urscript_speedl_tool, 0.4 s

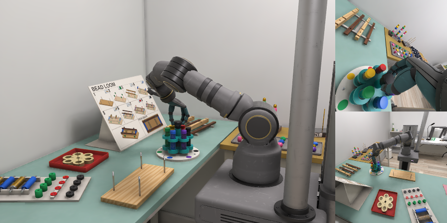R 38 361 1321, -2 100 1, 89 1 45, 30, tips 12 17 105, 18 59 106, 3 60 105. Base. Camera 501, 0 23 97, 100 1 0

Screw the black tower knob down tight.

speedl(in_tool([-0.002, 0.003, 0.000, -0.01, -0.01, 1.01]), a=5)
rq_move(208)
set_thumb([0.003, -0.007, 0.002])
set_index([0.000, 0.008, 0.001])
set_middle([-0.003, 0.006, -0.001])
set_base([0.000, 0.000, 0.000])
